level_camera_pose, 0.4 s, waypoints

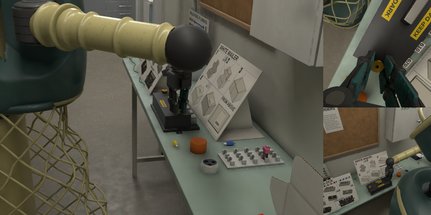R 76 590 1422, 0 100 0, 89 0 45, 21. Camera 1532, 1 38 92, 100 -2 0
R519648605500600500589500545021

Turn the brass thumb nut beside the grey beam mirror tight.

R519648605500600500593500463000
